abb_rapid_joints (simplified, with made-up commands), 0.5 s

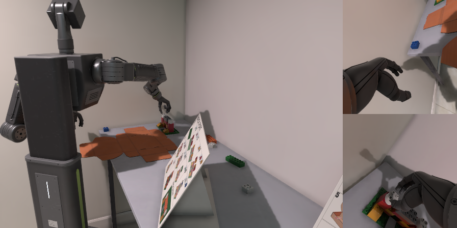R joints 84 24 -112 59 58 -70 102, 667 -251 107, -1 0 -100, 61 -79 0, 23, tips 13 21 105, 20 57 105, 5 56 105, -9 34 55, -18 33 50. L joints -25 13 -6 140 1 -77 14, 341 199 68, 0 0 -100, -100 0 0, 49, tips 13 -8 104, 20 -70 106, 5 -70 105, -8 -34 55, -18 -33 50. Torso joints 761. Base. Camera -956 -765 570, 93 26 -27, 27 -96 0
T_ROB_R: MoveAbsJ [83.8,23.7,-112.0,58.7,58.3,-69.6,102.2], v10, fine, tool0;
T_ROB_R: g_MoveTo 23.5;
T_ROB_R: Set_thumb [13.0,20.6,104.7];
T_ROB_R: Set_index [20.0,57.2,105.1];
T_ROB_R: Set_middle [5.0,56.2,105.3];
T_ROB_R: Set_ring [-8.7,34.2,54.7];
T_ROB_R: Set_little [-18.4,32.8,49.5];
T_ROB_L: MoveAbsJ [-24.6,13.4,-5.7,139.8,1.2,-77.3,14.3], v10, fine, tool0;
T_ROB_L: g_MoveTo 48.7;
T_ROB_L: Set_thumb [12.7,-8.4,104.4];
T_ROB_L: Set_index [20.4,-69.7,105.8];
T_ROB_L: Set_middle [5.3,-69.7,105.1];
T_ROB_L: Set_ring [-8.5,-33.5,55.2];
T_ROB_L: Set_little [-17.7,-32.6,50.3];
Set_torso [760.8];
Set_base [0.0,0.0,0.0];

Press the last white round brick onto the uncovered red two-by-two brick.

T_ROB_R: MoveAbsJ [84.0,24.2,-111.8,59.5,57.9,-69.4,102.8], v10, fine, tool0;
T_ROB_R: g_MoveTo 6.8;
T_ROB_R: Set_thumb [12.6,30.0,104.7];
T_ROB_R: Set_index [20.0,49.7,105.1];
T_ROB_R: Set_middle [5.0,46.6,105.4];
T_ROB_R: Set_ring [-8.8,34.2,55.0];
T_ROB_R: Set_little [-18.2,32.9,49.7];
T_ROB_L: g_MoveTo 49.1;
T_ROB_L: Set_thumb [12.7,-8.5,104.4];
T_ROB_L: Set_index [19.5,-69.9,105.7];
T_ROB_L: Set_middle [5.6,-69.9,105.1];
T_ROB_L: Set_little [-17.7,-32.9,49.9];
Set_base [-0.1,-0.1,0.0];
